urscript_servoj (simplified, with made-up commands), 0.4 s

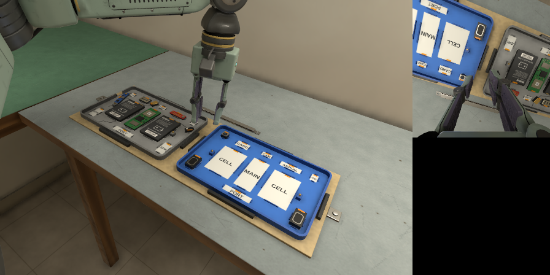R joints -38 104 84 98 71 98 118, 700 -100 59, -10 3 -99, -1 100 3, 34. Torso joints 587. Camera 219 -205 381, 77 16 -62, 26 -96 7
servoj([-0.6702, 1.8227, 1.4747, 1.7110, 1.2321, 1.7065, 2.0650])
rq_move(183)
set_torso([0.587])

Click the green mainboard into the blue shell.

servoj([-0.9027, 1.8734, 1.4898, 1.7998, 1.2303, 1.6224, 1.5474])
rq_move(70)
